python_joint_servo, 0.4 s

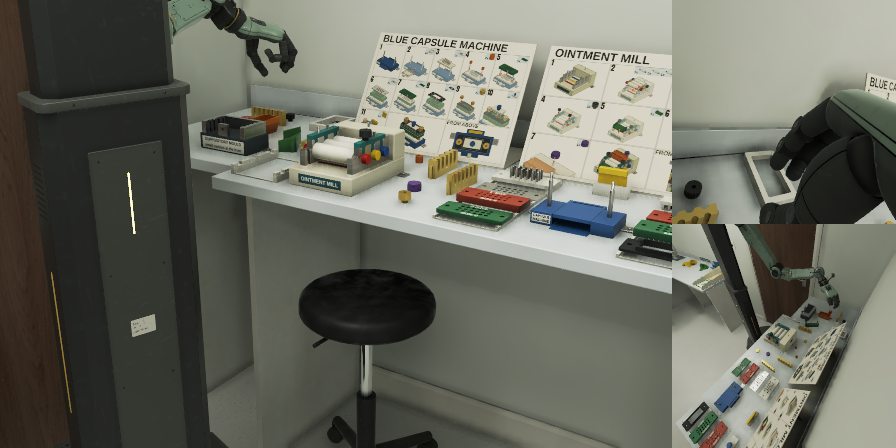R joints 57 28 71 -37 -61 68, 395 -661 173, 14 -31 -94, -39 -89 23, 34, tips 19 30 148, 31 82 150, 8 83 150, -14 48 80. Torso joints 826. Base. Camera -1428 503 533, 75 -56 -35, -60 -80 -1
arm.servo_j([0.990, 0.491, 1.238, -0.649, -1.069, 1.179])
arm.gripper.move(0.034)
arm.move_thumb(0.019, 0.030, 0.148)
arm.move_index(0.031, 0.082, 0.150)
arm.move_middle(0.008, 0.083, 0.150)
arm.move_ring(-0.014, 0.048, 0.080)
torso.move(0.826)
base.move(0.000, 0.000, 0.000)

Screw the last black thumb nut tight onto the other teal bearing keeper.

arm.servo_j([0.992, 0.489, 1.242, -0.646, -1.070, 1.176])
base.move(0.058, -0.001, -0.023)
